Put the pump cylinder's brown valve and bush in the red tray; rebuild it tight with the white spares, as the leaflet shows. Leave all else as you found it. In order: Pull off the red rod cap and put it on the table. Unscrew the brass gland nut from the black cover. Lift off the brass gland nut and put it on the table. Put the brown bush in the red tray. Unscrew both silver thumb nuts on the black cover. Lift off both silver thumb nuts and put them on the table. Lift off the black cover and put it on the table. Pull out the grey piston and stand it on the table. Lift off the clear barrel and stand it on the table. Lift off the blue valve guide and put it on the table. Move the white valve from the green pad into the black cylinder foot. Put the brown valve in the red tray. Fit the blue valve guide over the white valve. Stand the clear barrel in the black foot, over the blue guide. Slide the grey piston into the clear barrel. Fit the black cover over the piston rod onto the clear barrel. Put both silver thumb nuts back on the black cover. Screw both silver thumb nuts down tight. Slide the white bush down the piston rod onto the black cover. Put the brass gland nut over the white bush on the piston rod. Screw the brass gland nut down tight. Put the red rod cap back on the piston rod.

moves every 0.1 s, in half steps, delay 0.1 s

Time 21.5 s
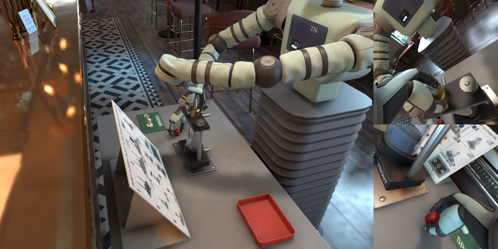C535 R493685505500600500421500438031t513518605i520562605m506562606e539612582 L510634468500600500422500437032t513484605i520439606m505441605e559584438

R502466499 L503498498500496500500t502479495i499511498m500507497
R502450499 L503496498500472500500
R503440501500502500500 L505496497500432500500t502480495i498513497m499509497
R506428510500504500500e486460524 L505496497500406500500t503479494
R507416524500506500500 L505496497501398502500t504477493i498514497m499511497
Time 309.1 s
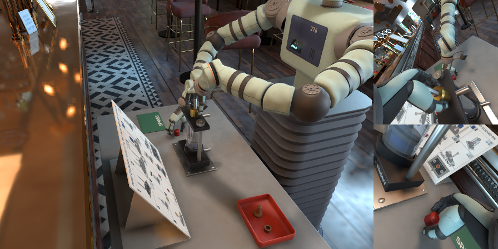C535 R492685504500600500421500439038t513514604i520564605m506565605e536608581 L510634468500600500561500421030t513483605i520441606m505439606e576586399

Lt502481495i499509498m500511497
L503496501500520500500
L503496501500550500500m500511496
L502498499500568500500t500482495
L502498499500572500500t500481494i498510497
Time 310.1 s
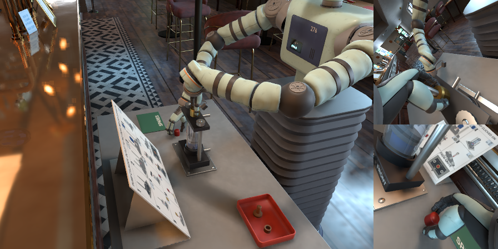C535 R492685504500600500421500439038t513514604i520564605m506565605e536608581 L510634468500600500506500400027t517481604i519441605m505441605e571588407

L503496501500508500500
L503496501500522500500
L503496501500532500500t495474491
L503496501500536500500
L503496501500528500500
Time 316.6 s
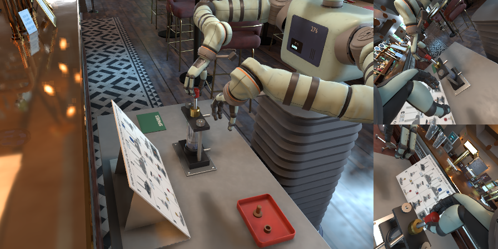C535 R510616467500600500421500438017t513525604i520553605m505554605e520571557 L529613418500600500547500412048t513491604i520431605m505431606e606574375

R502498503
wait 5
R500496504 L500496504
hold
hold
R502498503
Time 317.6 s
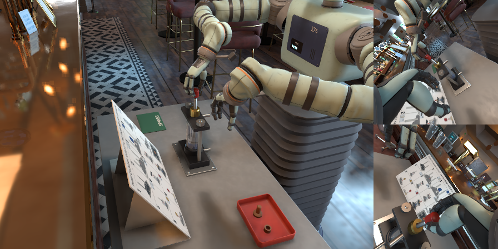C535 R510616467500600500421500438017t513525604i520553605m505554605e520571557 L528613419500600500547500412048t513491604i520431605m505431606e606574375

hold
R502498503
R502504503
R503510505
R502512503
R502512503
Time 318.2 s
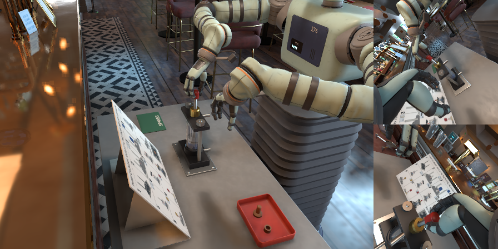C535 R510618468500600500421500438017t513525604i520553605m505554605e520572557 L528613419500600500547500412048t513491604i520431605m505431606e606574375

R502510503
R502510503
R502512503
R502512503
R501510502
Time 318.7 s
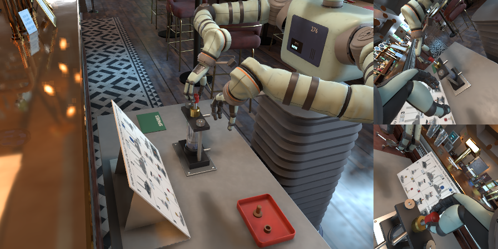C535 R510622468500600500421500438017t513525604i520553605m505554605e521574557 L528613419500600500547500412048t513491604i520431605m505431606e606574375

R502514503
L499498503
hold
hold
hold
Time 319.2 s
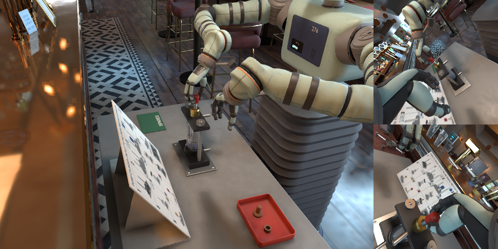C535 R510623468500600500421499438016t513525604i520553605m505554605e521575557 L529613419500600500547500412048t513491604i520431605m505431606e606574375

R502500503
R502490503
hold
R502498503
hold
hold
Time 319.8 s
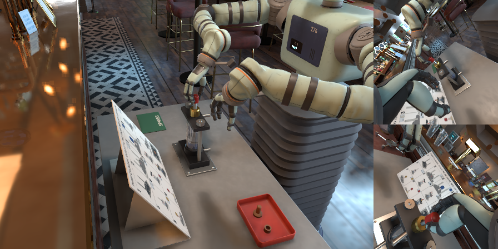C535 R510622468500600500421500438016t513525604i520553605m505554605e521575557 L528613419500600500547500412048t513491604i520431605m505431606e606574375

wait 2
Rt502517494i498490497m500492497
Rt501506498i499497499m500497499
Rt500499500i500501500m500501500
Rt500499500i500501500m500501500
Rt500499500i500502500m500502500
Rt500498500i500502500m500502500
Rt500494500i500506500m500506500
R501498502t500491500i500510500m500509500
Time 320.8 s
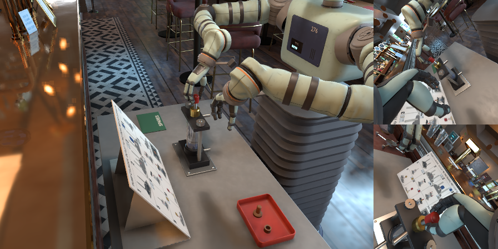C535 R510622468500600500421500438022t513522604i520556606m506557605e521575557 L528613419500600500547500412048t513491604i520431605m505431606e606574375

Rt500493500i500507500m500506500
hold
hold
hold
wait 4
R502494503
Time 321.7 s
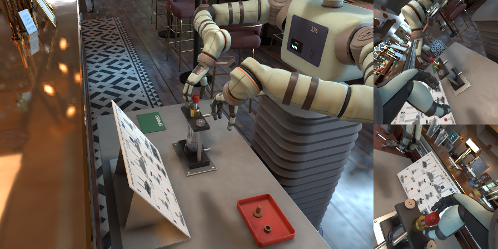C535 R510622468500600500421500438038t512514604i520565606m506564605e521575557 L528613419500600500547500412048t513491604i520431605m505431606e606574375

R502476503
R502458503
R501446506
R499442514
R496454533
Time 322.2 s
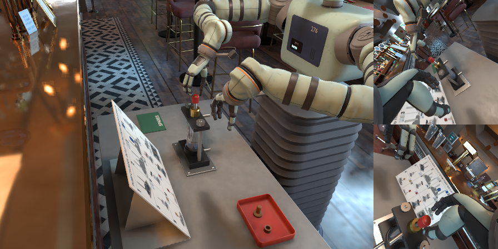C535 R510613469500600500421500438038t512514604i520565606m506564605e520570558 L528613419500600500547500412048t513491604i520431605m505431606e606574375

R490472554
R486488575
R484500591
R482502599
R481504602
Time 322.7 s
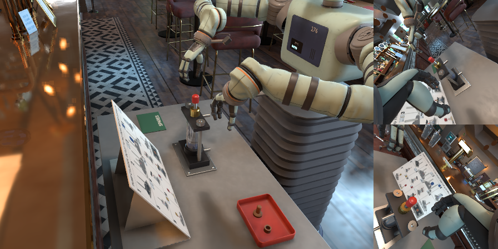C535 R506609487500600500421500438038t512514604i520565606m506564605e522566574 L528613419500600500547500412048t513491604i520431605m505431606e606574375

R482504599
R482504592
R487502573
R492502553
R496500528
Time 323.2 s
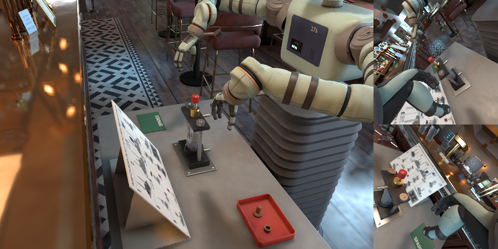C535 R501610510500600500422500438038t512514604i520565606m506564605e532565598 L528613419500600500547500412048t513491604i520431605m505431606e606574375

hold
hold
hold
hold
hold
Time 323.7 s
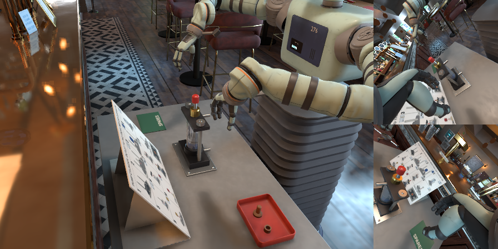C535 R500611512500600500421500438038t512514604i520565606m506564605e534565600 L528613419500600500547500412048t513491604i520431605m505431606e606574375

hold
hold
hold
hold
hold
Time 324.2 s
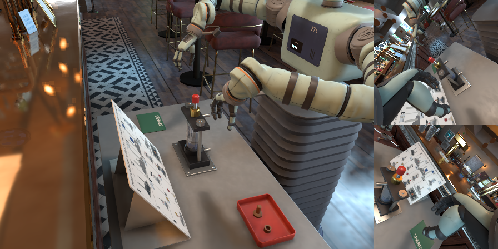C535 R501611512500600500421500438038t512514604i520565606m506564605e534565600 L528613419500600500547500412048t513491604i520431605m505431606e606574375

hold
hold
hold
hold
hold
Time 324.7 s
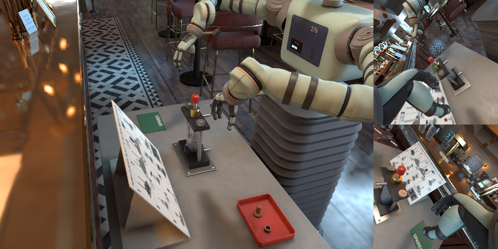C535 R501611512500600500421500438038t512514604i520565606m506564605e534565600 L528613419500600500547500412048t513491604i520431605m505431606e606574375

done
